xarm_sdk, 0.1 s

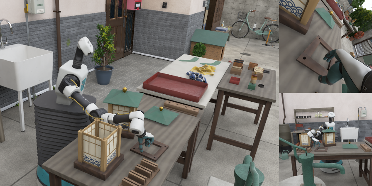R 664 -411 796, 13 -6 -99, 40 92 -1, 57, tips 15 11 124, 24 82 125, 6 83 125, -10 40 66, -22 39 60. Base. Camera 747 -1757 1758, -10 91 -40, 99 14 8
arm.set_servo_cartesian([664.0, -411.4, 795.8, -179.5, 8.1, 156.7])
arm.set_gripper_position(504)
arm.move_thumb(14.7, 10.6, 124.5)
arm.move_index(24.0, 82.2, 125.0)
arm.move_middle(6.3, 82.8, 125.1)
arm.move_ring(-9.7, 39.9, 66.1)
arm.move_little(-21.6, 38.8, 59.9)
base.move(0.0, 0.0, 0.0)

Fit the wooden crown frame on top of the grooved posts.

arm.set_servo_cartesian([664.6, -411.7, 785.9, -179.7, 7.8, 157.0])
arm.set_gripper_position(501)
arm.move_index(24.0, 81.8, 125.0)
arm.move_middle(6.3, 82.2, 125.1)
arm.move_ring(-9.7, 40.2, 65.4)
arm.move_little(-21.4, 38.8, 59.4)
